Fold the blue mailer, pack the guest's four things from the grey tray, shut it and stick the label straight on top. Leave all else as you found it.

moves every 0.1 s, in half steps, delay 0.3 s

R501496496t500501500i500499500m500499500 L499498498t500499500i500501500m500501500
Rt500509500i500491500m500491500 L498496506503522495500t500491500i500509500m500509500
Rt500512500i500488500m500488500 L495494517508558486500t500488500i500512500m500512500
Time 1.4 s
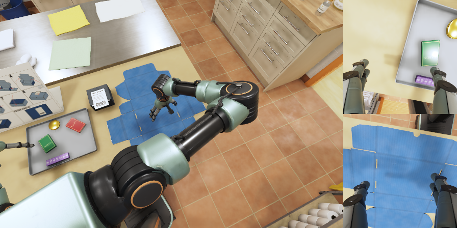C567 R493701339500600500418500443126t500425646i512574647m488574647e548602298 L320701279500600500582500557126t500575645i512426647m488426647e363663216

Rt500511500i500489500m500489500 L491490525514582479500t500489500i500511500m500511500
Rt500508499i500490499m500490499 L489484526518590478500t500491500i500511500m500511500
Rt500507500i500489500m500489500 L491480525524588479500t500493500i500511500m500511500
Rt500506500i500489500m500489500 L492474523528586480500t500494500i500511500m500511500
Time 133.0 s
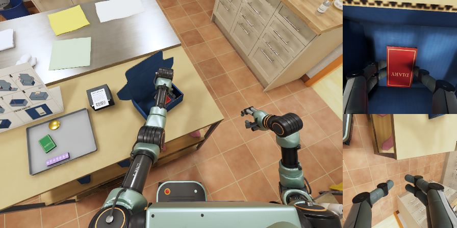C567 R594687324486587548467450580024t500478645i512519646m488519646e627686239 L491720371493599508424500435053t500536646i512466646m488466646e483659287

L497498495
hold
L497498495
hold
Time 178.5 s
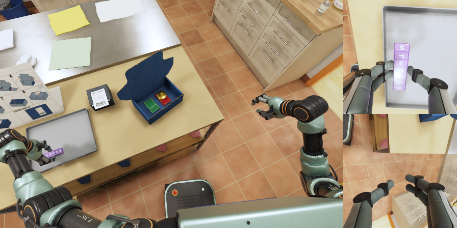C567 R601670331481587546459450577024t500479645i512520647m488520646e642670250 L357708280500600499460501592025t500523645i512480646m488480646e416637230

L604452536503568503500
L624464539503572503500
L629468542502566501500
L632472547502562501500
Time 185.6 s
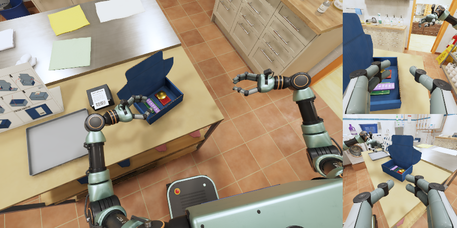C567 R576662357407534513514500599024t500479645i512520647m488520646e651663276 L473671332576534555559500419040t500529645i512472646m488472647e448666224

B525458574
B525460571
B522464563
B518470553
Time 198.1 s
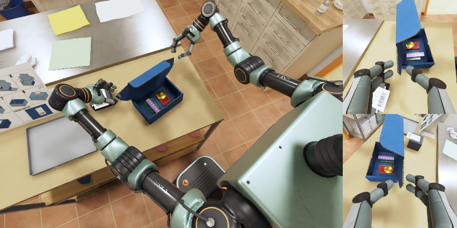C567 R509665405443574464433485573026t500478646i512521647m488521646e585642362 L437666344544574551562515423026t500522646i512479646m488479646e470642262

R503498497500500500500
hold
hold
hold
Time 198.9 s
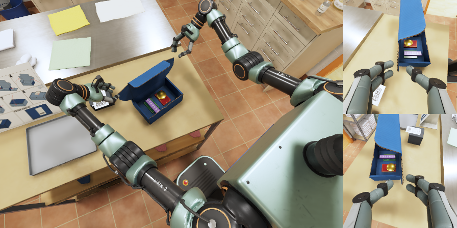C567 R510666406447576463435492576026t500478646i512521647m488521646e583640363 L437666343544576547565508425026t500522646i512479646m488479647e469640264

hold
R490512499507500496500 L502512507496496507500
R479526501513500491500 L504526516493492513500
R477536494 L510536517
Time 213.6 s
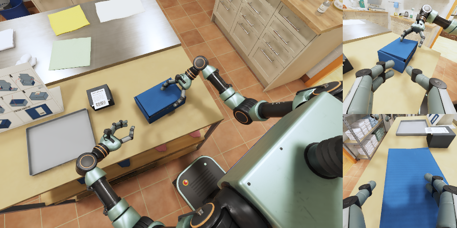C567 R500699359436561454445504583106t500439646i512560647m488565646e590673326 L453684310547540578587492452024t500521645i512480647m488480646e481666207

Rm500490502
R505500495 L497502503501498504500
R511472497m500490502 L473514524514492533500
R518442501499500498500 L447528546526484565500
R524432510502502499500m500501500 L433532551528480582500
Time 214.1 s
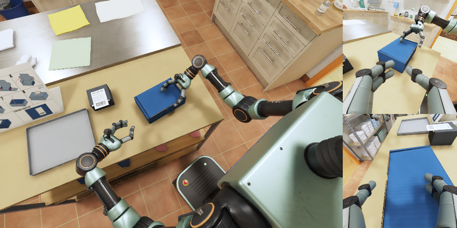C567 R500699359437561452444509583104t500439646i512560647m488562646e589672328 L453684310547541578587492452024t500521645i512480647m488480646e481666207

R537446518507504496500m500505499 L431528544525480585500
R565480538521510491500m500506499 L431520536520482590500
R591512555535516484500 L433514528513480590500
R607524563544520481500 L437506521507480591500
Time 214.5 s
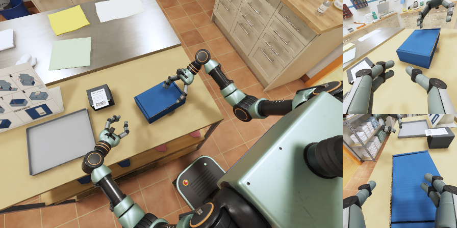C567 R504689360438563453446509583101t500439646i512560647m488554648e591672329 L440690319519541589584539464024t500521645i512480647m488480646e484669209

R612518561548518482500 L441502513501480591500
R618506556553516481500 L446504510497482584500
R618492548555512479500 L455514513494484569500
R620476540559510478500 L464532528497488545500
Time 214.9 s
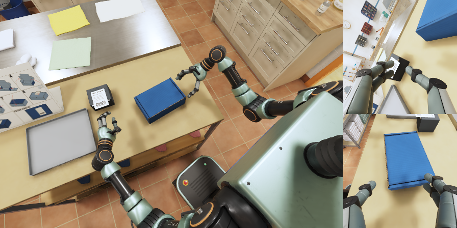C567 R523691372442579479456491589103t500439646i512560647m488559647e603675330 L425693325482533593546586478024t500521645i512480647m488480646e490673212

R606466528555506479500 L476546535
R568472516537504485500 L487536527
R530486506517502492500 L495518513
R506496500504500499500
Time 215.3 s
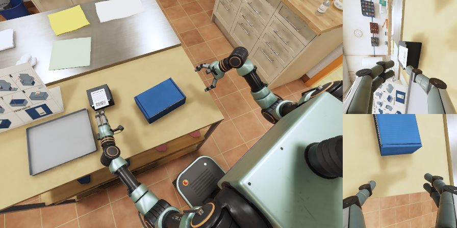C567 R548689383454587518460462583103t500439646i512560647m488559647e626677328 L416697329462524589510597478024t500521645i512480647m488480646e495676219

hold
hold
hold
hold
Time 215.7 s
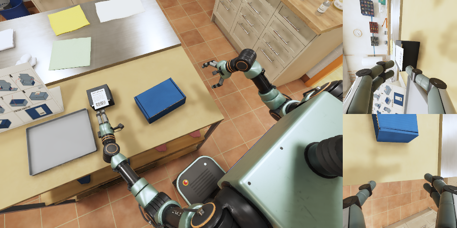C567 R554686385458586529459454578103t500439646i512560647m488559647e635675328 L414701332462524589510597478024t500521645i512480647m488480646e494675225

hold
L501498498
L499498496
hold
hold
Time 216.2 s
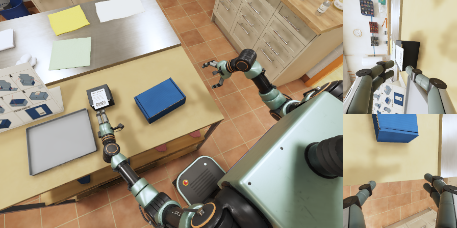C567 R554686385458586529459454578103t500439646i512560647m488559647e635675328 L414701332462524589510597478024t500521645i512480647m488480646e494676225

hold
L493510519
L484522537
L482522543
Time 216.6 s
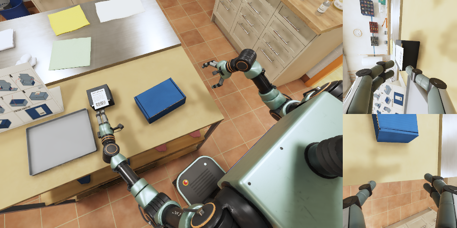C567 R554686385458586529459454578103t500439646i512560647m488559647e635675328 L414701332462524589510597478024t500521645i512480647m488480646e494675225

L484518539498498501500
L486510531
L489502526
L490498522
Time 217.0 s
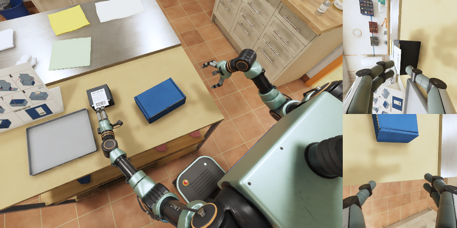C567 R554686385458586529459454578103t500439646i512560647m488559647e635675328 L411705339462524589510597478024t500521645i512480647m488480646e492674233

L491498518
L495500513
L498500508
hold
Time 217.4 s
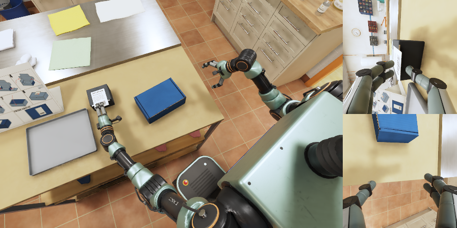C567 R554686385458586529459454578103t500439646i512560647m488559647e635675328 L408706345461524589509597477024t500521645i512480647m488480646e489670241

L501496498
hold
hold
Lt500496500i500505500m500504500
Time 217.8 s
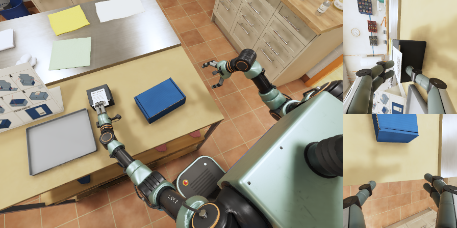C567 R554686385458586529459454578103t500439646i512560647m488559647e635675328 L408707346461525589509597477024t500521645i512480647m488480646e488669244

Li500506500
Lt500495500m500505500
Lt500495500i500506499m500505500
Lt500495500i500506499m500505500
Lt500495500i500506500m500505500
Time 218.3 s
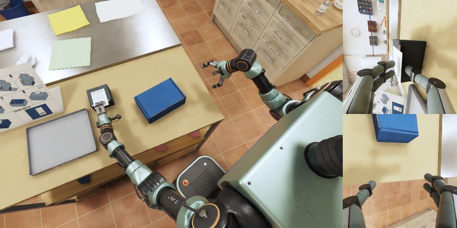C567 R554686385458586529459454578103t500439646i512560647m488559647e635675328 L408707346461525589509597477018t500519645i512483647m488483646e488669244

Lt500495500i500505500m500505500
Lt500495500i500504500m500505500
Lt500495500i500505500m500505500
Lt500495500i500501500m500505500
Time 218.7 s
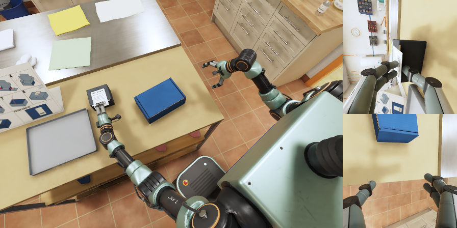C567 R554686385458586529459454578103t500439646i512560647m488559647e635675328 L408707346461525589509597477007t500513645i512490646m488488647e488669244

Lt500499499i500502499m500501499
Lt500496497i500504497m500503498
Lt500495496i500506497m500504497
L502488501t500494497m500504498
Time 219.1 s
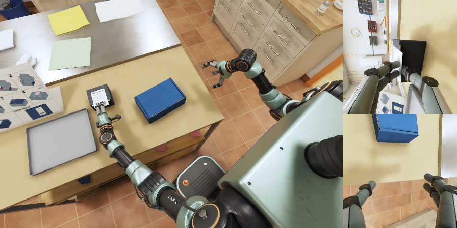C567 R554686385458586529459454578103t500439646i512560647m488559647e635675328 L408707346461525589509597477000t500509646i512493647m488493647e488669244

L504478501
L503470503498500499500
L503464505497500497500
L502456509493500496500
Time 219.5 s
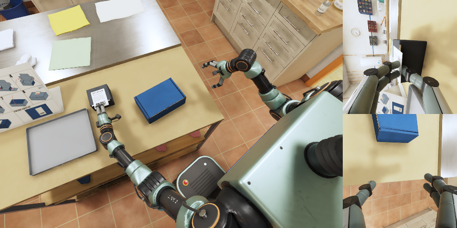C567 R554686385458586529459454578103t500439646i512560647m488559647e635675328 L407706347461525589509597477000t500508644i512493646m488493646e488669244

L499450510491500496500
L498440508489500495500
L500430500491500496500
L507420481
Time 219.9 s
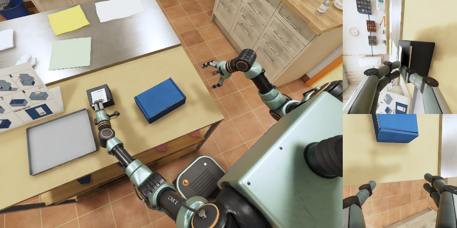C567 R554686385458586529459454578103t500439646i512560647m488559647e635675328 L407699348461528588511596474000t500508644i512494646m488493646e488669243

L513420466498500499500
L512448472
L505478489
hold
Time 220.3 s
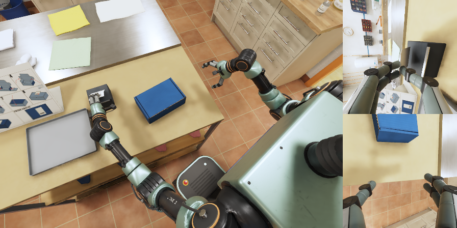C567 R554686385458586529459454579103t500439646i512560647m488559647e635675328 L408686348462534586514594469000t500507644i512494646m488493646e487669242

hold
hold
hold
B500500498
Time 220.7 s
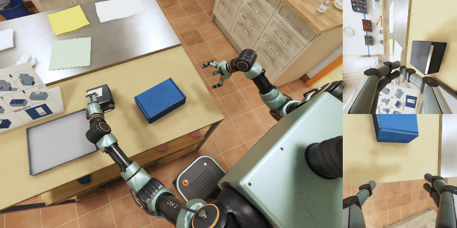C567 R554686385458586529459454578103t500439646i512560647m488559647e635675328 L409679344462535586514594468000t500507644i512494646m488493646e487670238

B498500490
L502498499 B497500479
B495499469
R502498499500500500500 B493499459
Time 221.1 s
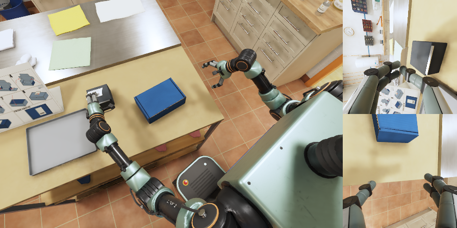C567 R554686385458586529459454579103t500439646i512560647m488559647e635675328 L409679345462534586514594468000t500507644i512494646m488493646e487670238

B491498448
B490499440
R505498497 B490499434
B488499427
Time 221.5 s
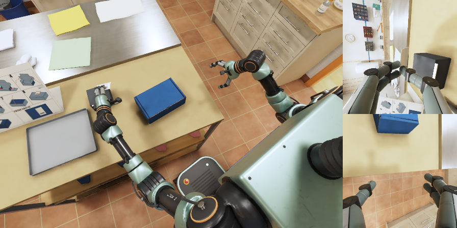C567 R567686385461586532466454582103t500439646i512560647m488559647e643675322 L419680358469535589511594467000t500507644i512494646m488493646e488670245

B487498422
B487498419
B487499418
B487499417
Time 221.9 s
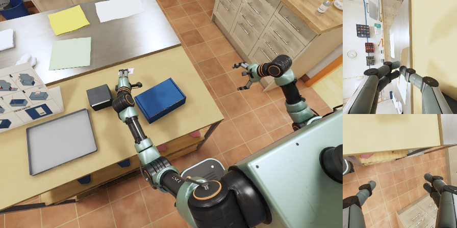C567 R597686383468586539482454587103t500439646i512560647m488559647e659675306 L446679384487534593504594466000t500507644i512494646m488493646e492670260

B487499420
B487498421
B488498427
B490499435
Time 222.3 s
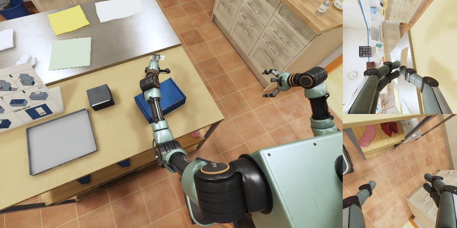C567 R633686372478586546503454589103t500439646i512560647m488559647e675675282 L487679408509535593496594466000t500507644i512494646m488493646e502670277

B491499440
B492499448
B493499457
B495499469
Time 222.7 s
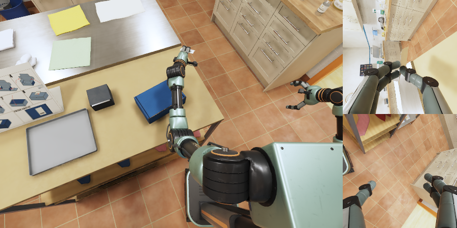C567 R662686354488586549522454586103t500439646i512560647m488559647e684675258 L527679422529534589489594467000t500507644i512494646m488493646e514670291

B496499480
B498500491
hold
hold
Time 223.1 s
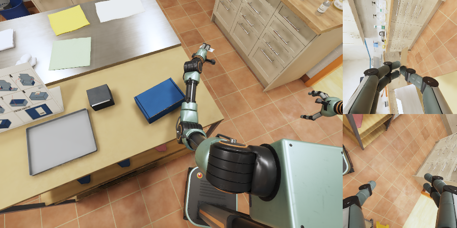C567 R677686341495586551533454582103t500439646i512560647m488559647e686675243 L552679426540534585485594469000t500507644i512494646m488493646e522670297

hold
hold
hold
hold
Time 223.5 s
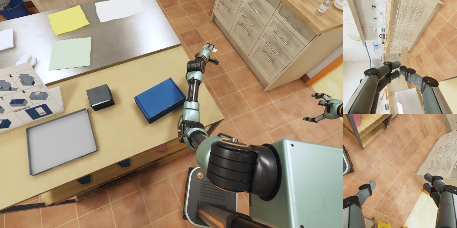C567 R679686339496586551534454582103t500439646i512560647m488559647e686675241 L555679426542534584484594469000t500507644i512494646m488493646e523670298

hold
hold
L459478467486490505500
L420456435473480507500
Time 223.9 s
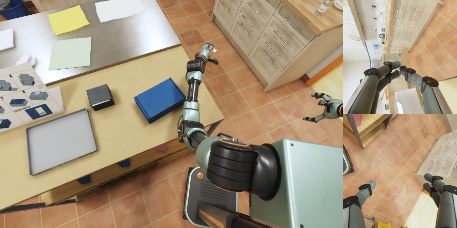C567 R679686339496586551534454582103t500439646i512560647m488559647e686675241 L555679426542534584484594469000t500507644i512494646m488493646e523670298

L393450412468470510500
L386460406468466512500
L385468403472460513500
L382472399476454514500
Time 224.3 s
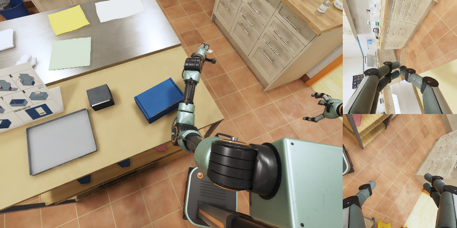C567 R679686340495586550534454582103t500439646i512560647m488559647e687675241 L545674418532546583484589457000t500507644i512494646m488493646e516670294

L385478395483450516500
L390480392492448516500
L395486388502444515500
L402492383513442514500
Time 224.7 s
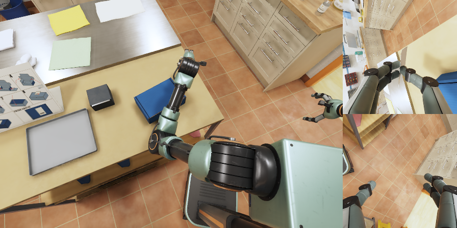C567 R679686339495586551534454582103t500439646i512560647m488559647e687675241 L520669397503563578492578437000t500507644i512494646m488493646e495665285

L422506388526446511500
L450522400538456506500
L468532411543464501500
L477540430535472499500
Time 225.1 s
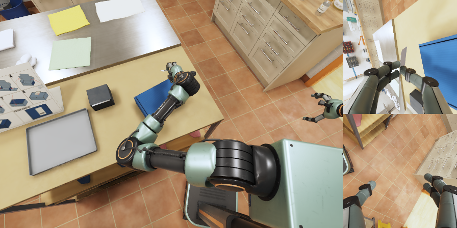C567 R679686339495586551534454582103t500439646i512560647m488559647e687675241 L498666374467558575509581442000t500507644i512494646m488493646e471647271

L486550457519482497500
L492544483
L497520495500498500500
hold
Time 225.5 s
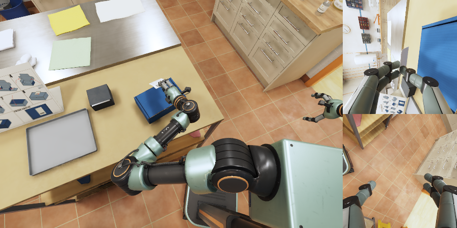C567 R679686339496586551534454582103t500439646i512560647m488559647e686675241 L491674358449538577520593468000t500507644i512494646m488493646e469647253

hold
L501500498
L503510495500498500500
L506522491500496500500
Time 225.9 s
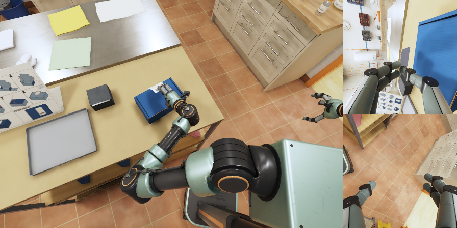C567 R679686340496586550534454582103t500439646i512560647m488559647e686675241 L490678357447538576521593469000t500507644i512494646m488493646e476654247

L506526493
L505528495500498500500
L503528497
L501528498
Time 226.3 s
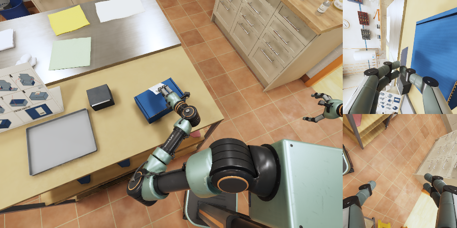C567 R679686339496586551534454582103t500439646i512560647m488559647e686675241 L491682356446538575522593469000t500507644i512494646m488493646e480658245

L501528498
L501526498497500495500
L501520498487500488500
L500514500476502481500
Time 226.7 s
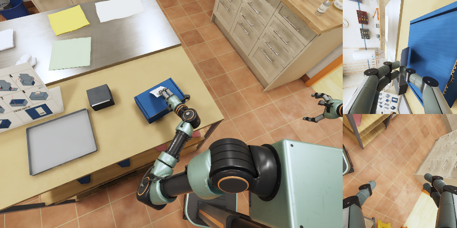C567 R679686339496586551534454582103t500439646i512560647m488559647e686675241 L491688356446538575522593469000t500507644i512494646m488493646e488664241

L501516498471502478500
L502522494471500478500
L504524493470500480500
L504522493470500480500
